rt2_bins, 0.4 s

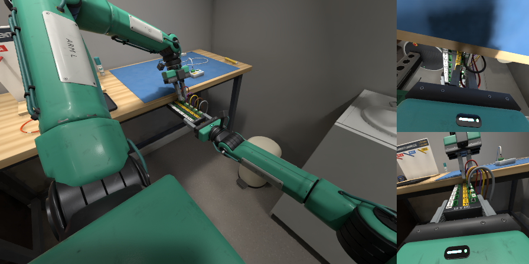R 440 497 811, -2 100 1, 100 2 0, 70. L 462 602 856, 0 -36 -93, 100 1 0, 14. Camera 109 69 1209, 48 57 -66, 77 -64 0

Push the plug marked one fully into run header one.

0 128 128 128 128 128 128 116 128 128 134 128 128 128 255
